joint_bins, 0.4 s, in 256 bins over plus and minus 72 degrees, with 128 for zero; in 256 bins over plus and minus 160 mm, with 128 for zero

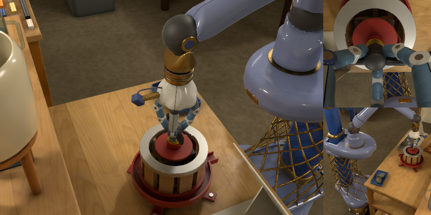R joints -47 42 -44 85 30 65 118, 555 161 215, 0 -1 -100, -52 -86 1, 26, tips 0 -23 146, 16 8 146, -18 11 146. Torso joints 518. Base. Camera 851 703 843, -32 -66 -68, -91 41 3

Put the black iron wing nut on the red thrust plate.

128 128 128 128 128 128 128 120 128 110 129 140 136 131 115 136 131 128 128 128 128
